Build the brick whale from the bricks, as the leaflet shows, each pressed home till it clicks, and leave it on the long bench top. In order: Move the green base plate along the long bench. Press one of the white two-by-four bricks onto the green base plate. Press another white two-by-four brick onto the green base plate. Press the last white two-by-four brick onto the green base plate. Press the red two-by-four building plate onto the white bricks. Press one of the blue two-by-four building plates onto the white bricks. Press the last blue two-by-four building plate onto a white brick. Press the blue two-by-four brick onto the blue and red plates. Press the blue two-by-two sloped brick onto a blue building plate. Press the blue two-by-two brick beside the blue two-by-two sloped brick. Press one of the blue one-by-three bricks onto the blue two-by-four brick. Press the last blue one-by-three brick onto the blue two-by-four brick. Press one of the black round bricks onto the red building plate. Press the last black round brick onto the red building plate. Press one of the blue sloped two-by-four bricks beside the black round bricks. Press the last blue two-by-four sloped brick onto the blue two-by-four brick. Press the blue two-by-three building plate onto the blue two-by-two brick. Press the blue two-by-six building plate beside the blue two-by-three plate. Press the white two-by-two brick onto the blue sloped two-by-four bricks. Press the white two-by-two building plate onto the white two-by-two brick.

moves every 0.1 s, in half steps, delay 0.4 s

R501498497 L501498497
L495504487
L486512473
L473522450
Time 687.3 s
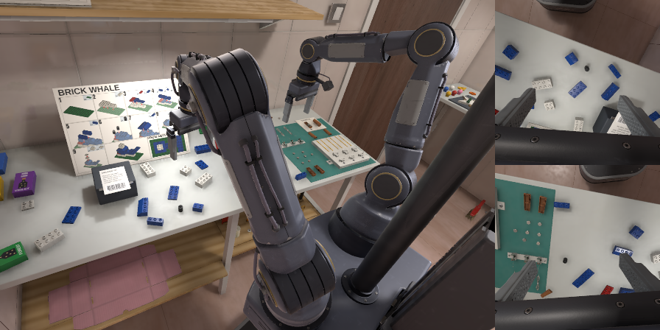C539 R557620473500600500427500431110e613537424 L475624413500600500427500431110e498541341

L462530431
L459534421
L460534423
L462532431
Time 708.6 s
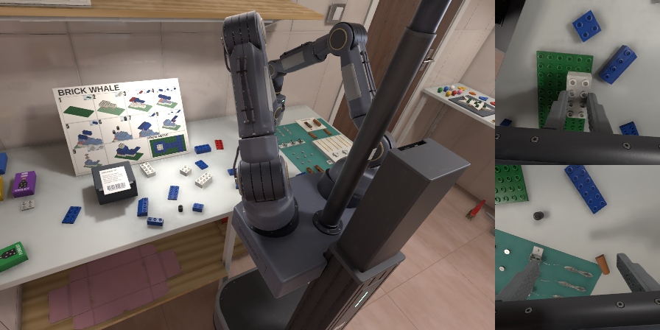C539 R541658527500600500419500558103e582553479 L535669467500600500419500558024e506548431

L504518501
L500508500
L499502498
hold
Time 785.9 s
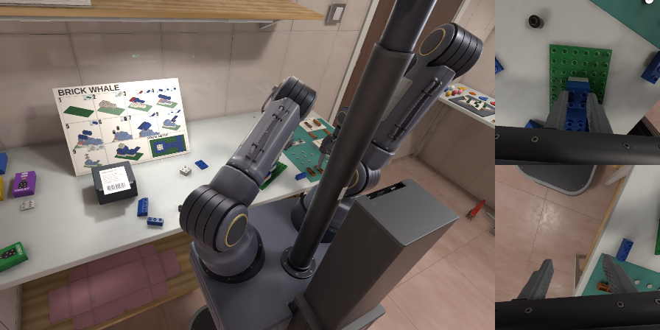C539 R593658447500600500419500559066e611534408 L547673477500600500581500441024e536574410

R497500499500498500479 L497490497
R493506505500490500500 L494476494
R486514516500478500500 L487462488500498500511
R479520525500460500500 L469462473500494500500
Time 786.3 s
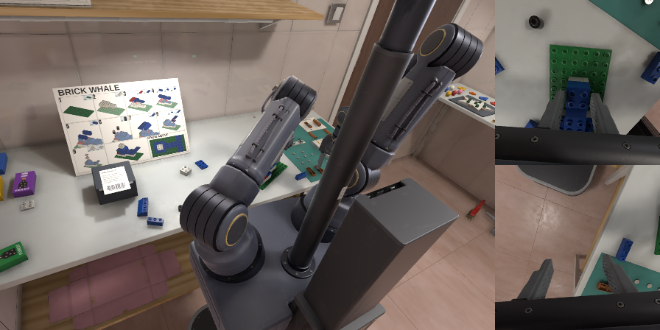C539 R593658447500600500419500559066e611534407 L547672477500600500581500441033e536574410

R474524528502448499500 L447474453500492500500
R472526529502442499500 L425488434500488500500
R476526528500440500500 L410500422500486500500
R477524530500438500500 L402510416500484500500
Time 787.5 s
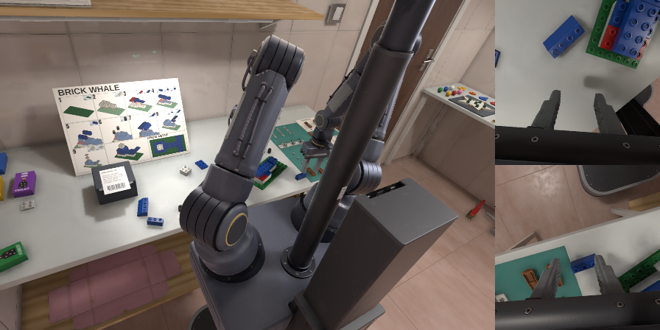C539 R581672463500600500408500462045e594541436 L506669442501600500593500464044e518548395

R497502503503496501500 L401512414501480502500e420488491
L404512418499482503500
R501498497500500500500 L401514414498482501500
L408512421500484500500
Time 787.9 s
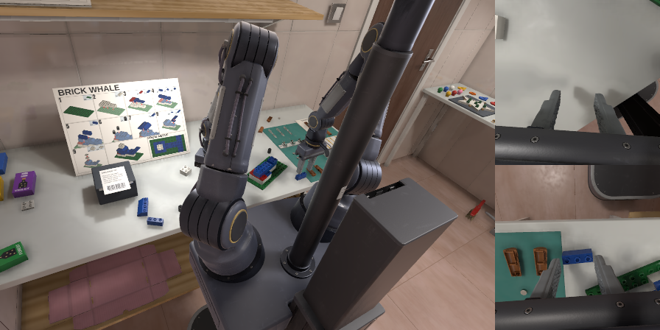C539 R578675467500600500416500446045e593544442 L485672424501600500598499478044e502543393

L414510427500488500500
L426508435500490500500
L438508446500492500500
L457506462499494503500
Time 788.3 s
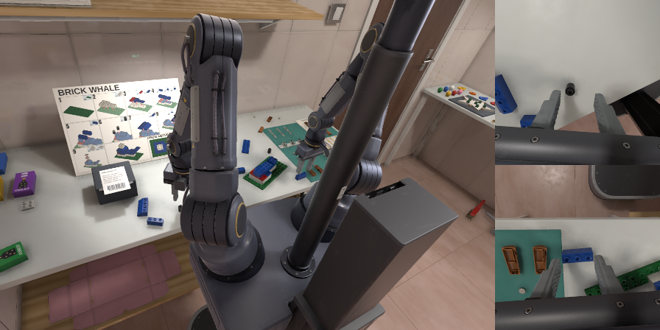C539 R578675467500600500416500445045e593544442 L463675405501600500600499492044e483542389

L472504474499496503500
L484502485
L493500492
hold
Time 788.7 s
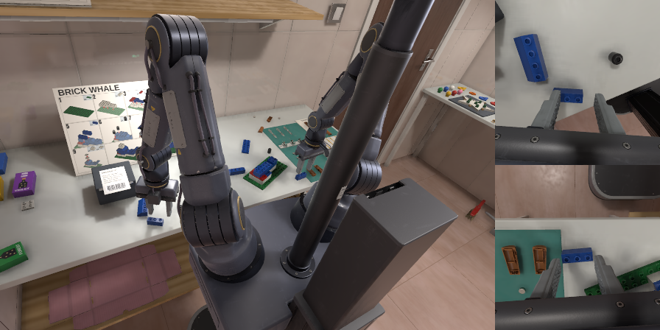C539 R578675467500600500416500445045e593544442 L452676396501600500600499497044e471542384

hold
hold
hold
hold
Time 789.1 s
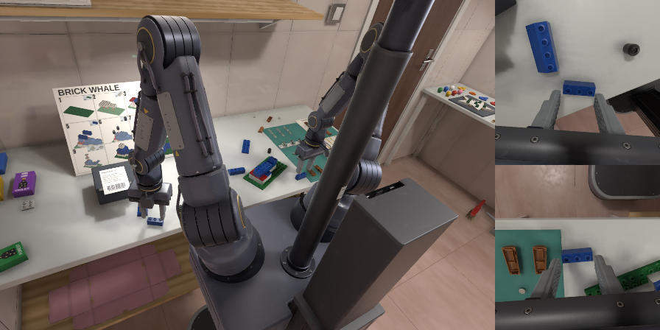C539 R578675467500600500416500445045e593544442 L449677394500600500600500498044e469543384

hold
L502500499
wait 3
R499510498
R501520497
R501524497
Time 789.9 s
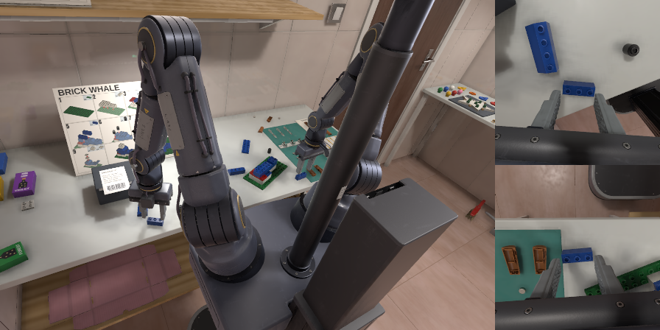C539 R578675467500600500416500445045e593544442 L450677394500600500600500498044e469543384

R501522497
R500516500
R502508499
hold
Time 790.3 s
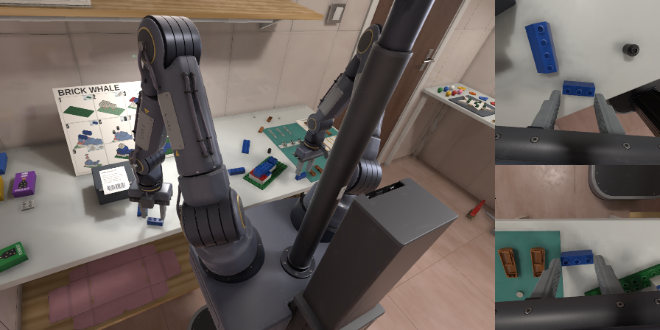C539 R578679467500600500416500445045e591546445 L450677394500600500600500498044e469543384

R501502497
R501502497500498500483
hold
hold
hold
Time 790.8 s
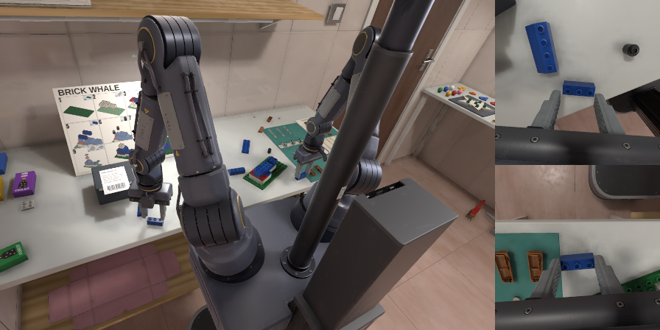C539 R578681467500600500416500445045e590547447 L450677394500600500600500498044e469543384

hold
hold
hold
hold
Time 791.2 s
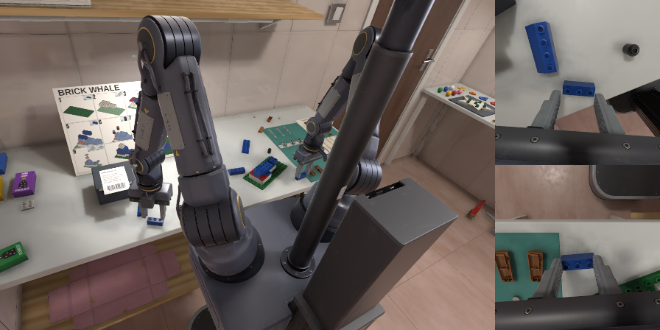C539 R578681467500600500417500445040e590547447 L450677394500600500600500498044e469543384

R501486497
R497466497
R480446492500494500500
R457434488500486500500
R425436480500476500500
R397446473500470500500
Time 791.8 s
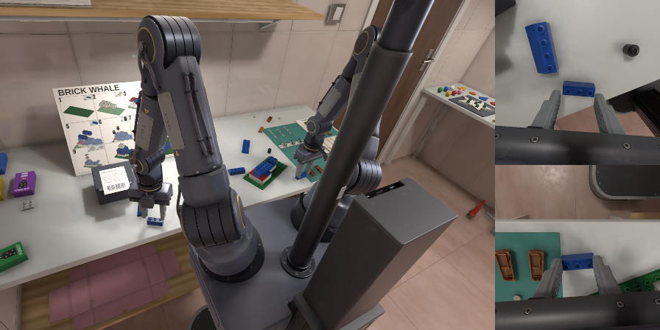C539 R578678467500600500417500445040e591545444 L450677394500600500600500498044e469543384

R390460472500470500500
R394470472500472500500
R411488477500478500500
R429502481501484502500
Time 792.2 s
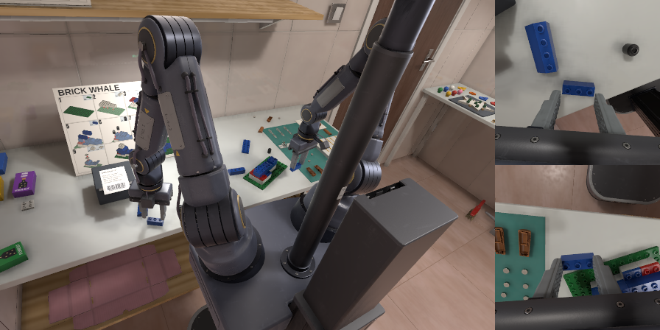C539 R563665463500600501426500433040e590539434 L450677394500600500600500498044e469543384

R458516490501490502500
R481524494
R495520498498498501500
R499508498
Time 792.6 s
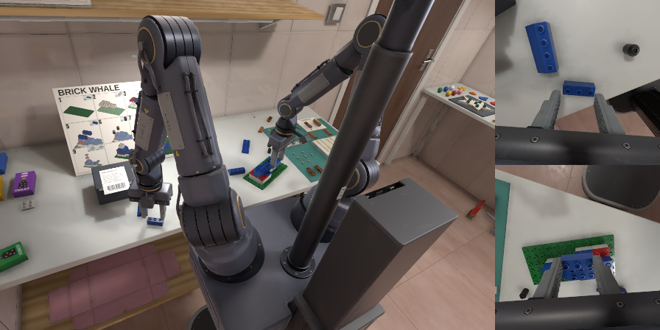C539 R544662459500600501438501421040e582539434 L450677394500600500600500498044e469543384

hold
R501500497
hold
hold
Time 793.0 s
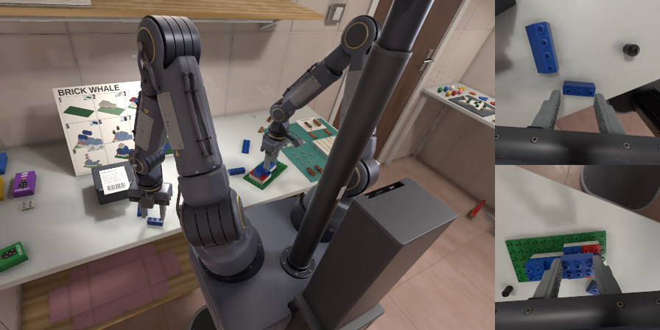C539 R541666458500600500440500420040e578541437 L450677394500600500600500498044e469543384

hold
hold
R502498499
R504498499
hold
R502500499
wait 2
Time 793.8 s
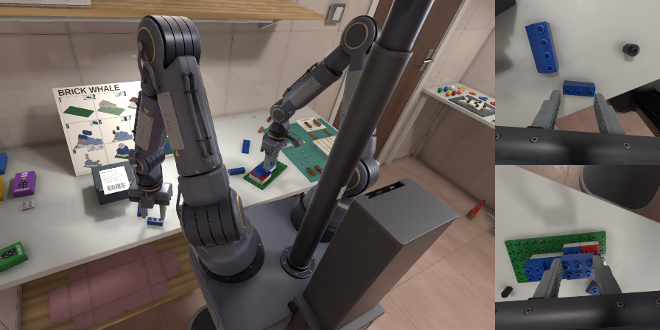C539 R542666458500600500440500420040e578541437 L450677394500600500600500498044e469543384

R502504499 L502506499
R502510499 L504514499
R502516499 L504518499
R501518497 L502516499
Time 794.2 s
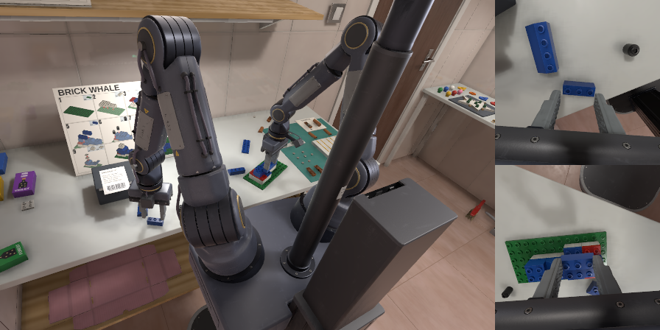C539 R542666458500600500440500420040e578541437 L450677394500600500600500498044e469543384

R501516497 L502512499
R500512500 L501508497500500500483
R500510500502498499500 L501504497
R499510498
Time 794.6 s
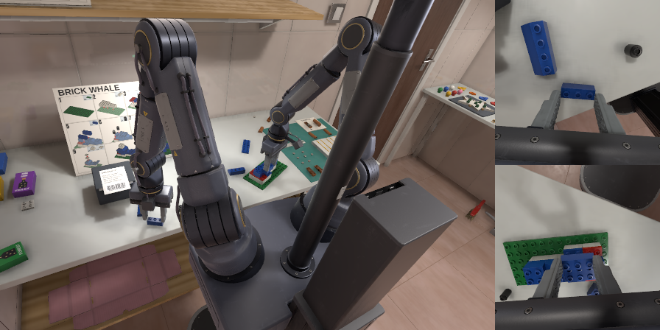C539 R542669458500600500440500420040e576542439 L450680394500600500600500498044e466545386

R499508498
R501508497
R502510499
R502512499
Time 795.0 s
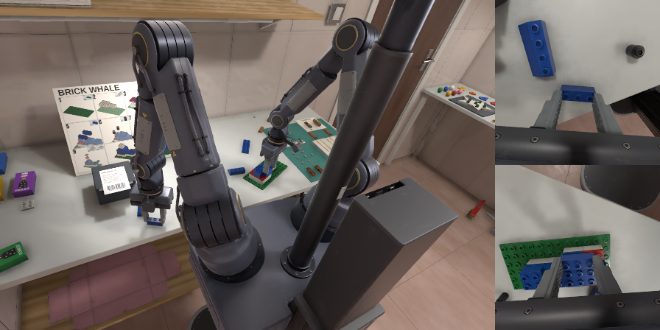C539 R542672458500600501441501419040e573543440 L450681394500600500600500498040e465546386

R502512499
R501514497
R501516497
hold
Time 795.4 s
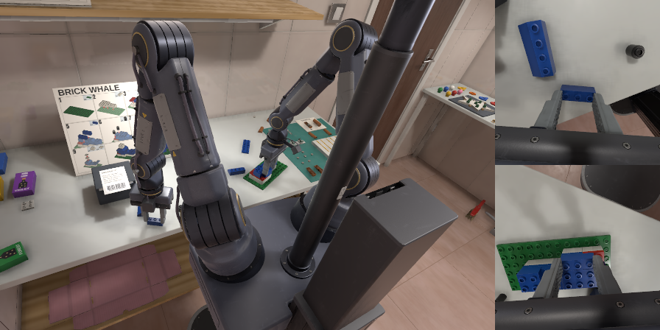C539 R542673458500600501441500419040e572544441 L450681394500600500600500498040e465546386

hold
R502506499500500500510 L502484499
R502498499500500500509 L504464501500504500500
L517448513500514500500
R501496497 L535444528500528500500
L561454552500544500500
